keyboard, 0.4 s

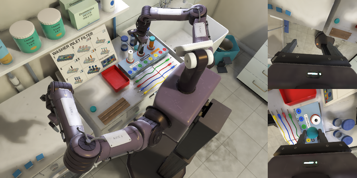R 74 1131 1013, -16 98 -9, -50 0 86, 41. L -284 994 403, 0 100 0, 62 0 79, 110. Base. Camera 1320, 4 86 51, 100 -5 0

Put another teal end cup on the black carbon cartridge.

R> d33 f3 w57 x11
